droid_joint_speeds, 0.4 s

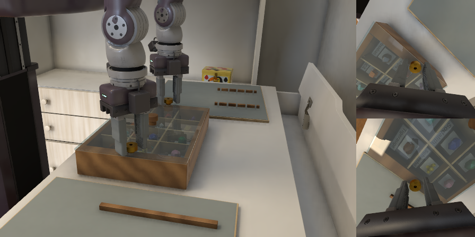R joints 4 24 77 79 0 -1 35, 313 -206 79, 1 0 -100, 63 78 1, 35. L joints -21 44 45 98 1 -7 -37, 314 92 78, 0 0 -100, 84 55 0, 35. Torso joints 829. Base. Camera 519 -747 361, -19 91 -37, 98 22 2

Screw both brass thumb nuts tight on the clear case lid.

[0.02, -0.10, 0.16, -0.13, -3.28, 0.04, 1.15, 0.63, 0.00, 0.07, -0.12, 0.08, -0.01, -0.03, 2.11, 0.63, 0.001, 0.000, 0.000, 0.000]
